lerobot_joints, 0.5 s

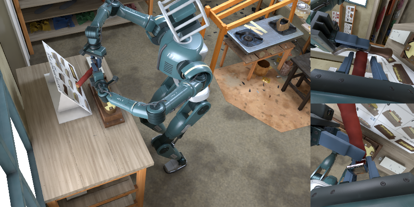R joints 114 31 -97 89 -67 93 17, 477 -117 267, -1 6 -100, 66 -75 -5, 25. L joints 93 27 -104 87 19 33 161, 503 -94 264, -1 -100 -4, 0 4 -100, 44. Torso joints 352. Base. Camera 763 1140 1476, -30 -57 -77, -91 40 7
{"right_j1.pos": 113.9, "right_j2.pos": 31.1, "right_j3.pos": -96.9, "right_j4.pos": 88.9, "right_j5.pos": -67.5, "right_j6.pos": 93.1, "right_j7.pos": 16.7, "right_grip.pos": 23, "left_j1.pos": 92.7, "left_j2.pos": 27.3, "left_j3.pos": -103.8, "left_j4.pos": 86.6, "left_j5.pos": 18.6, "left_j6.pos": 33.1, "left_j7.pos": 160.5, "left_grip.pos": 40, "t1.pos": 352.3, "forward.pos": 0.0, "left.pos": 0.0, "turn_left.pos": 0.0}

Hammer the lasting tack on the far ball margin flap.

{"right_j1.pos": 114.4, "right_j2.pos": 30.7, "right_j3.pos": -96.9, "right_j4.pos": 89.2, "right_j5.pos": -68.7, "right_j6.pos": 93.7, "right_j7.pos": 14.5, "right_grip.pos": 0, "left_j1.pos": 92.7, "left_j2.pos": 27.3, "left_j3.pos": -103.8, "left_j4.pos": 86.6, "left_j5.pos": 18.6, "left_j6.pos": 33.1, "left_j7.pos": 160.5, "left_grip.pos": 40, "t1.pos": 352.4, "forward.pos": 0.0, "left.pos": -0.1, "turn_left.pos": 0.0}
